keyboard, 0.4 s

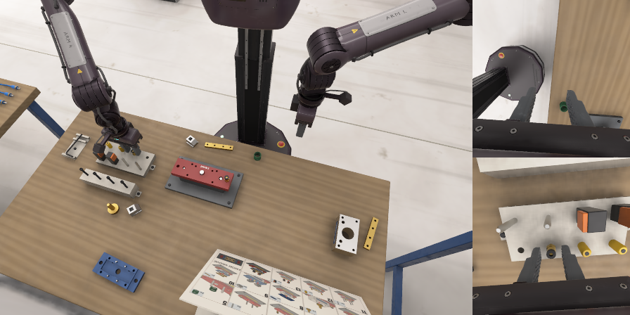R -387 815 496, 0 100 0, -95 0 30, 31. L 181 685 495, 0 100 0, -31 0 -95, 46. Base. Camera 857, -2 87 49, 100 3 0

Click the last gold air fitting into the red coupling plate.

R> f8
